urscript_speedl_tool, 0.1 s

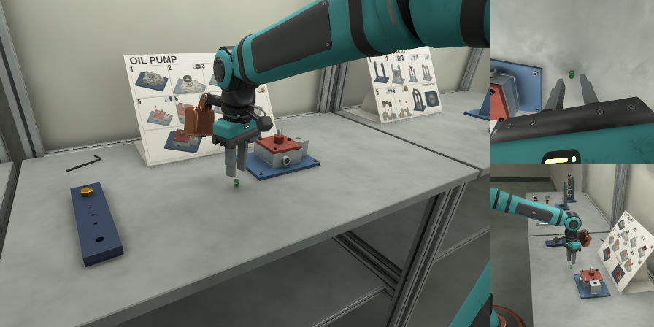R -10 322 615, 0 100 0, -60 0 -80, 30. Camera 375, 2 45 89, 100 -3 0

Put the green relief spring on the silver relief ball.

speedl(in_tool([-0.004, -0.008, 0.052, 0.00, 0.00, 0.00]), a=5)
rq_move(186)
